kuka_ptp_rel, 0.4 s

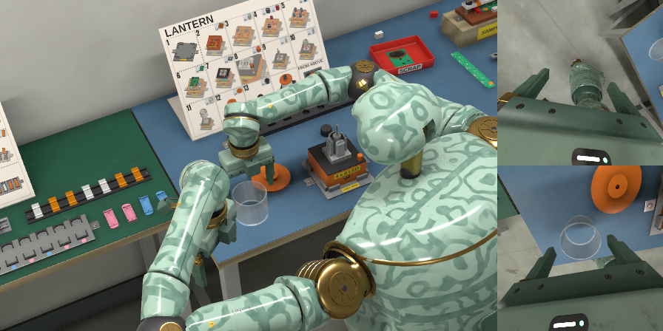R joints 108 1 -91 75 -122 109 57, 532 48 91, 0 0 -100, -32 -95 0, 96. L joints 150 74 -105 135 163 -126 126, 350 299 217, 0 0 -100, 32 -95 0, 110. Torso joints 204. Base. Camera -481 890 1471, 54 -46 -71, -69 -72 -7

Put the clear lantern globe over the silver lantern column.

R: PTP_REL {A1 -5.21, A2 0.02, A3 -0.73, A4 -0.06, A5 -3.31, A6 -3.01, A7 1.49}
L: PTP_REL {A1 -0.12, A2 0.04, A3 -0.02, A4 0.04, A5 -0.15, A6 0.09, A7 -0.07}
